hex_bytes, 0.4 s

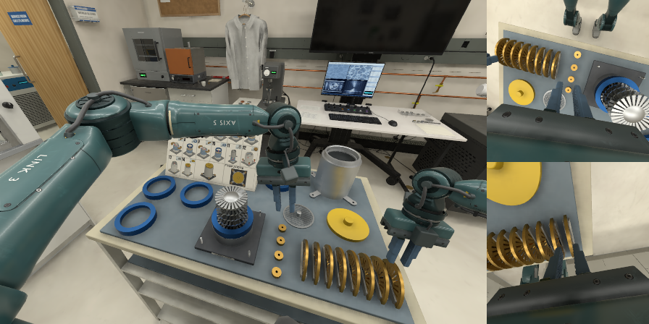R 383 455 242, -9 96 -25, 96 2 -27, 21. L 101 339 309, 13 98 -16, -95 17 26, 21. Base. Head 11 34. Camera 548, 0 57 82, 100 0 0

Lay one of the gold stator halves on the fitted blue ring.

7FB80F800800800800D00794636BEC68382D7F0CFC800800800800800
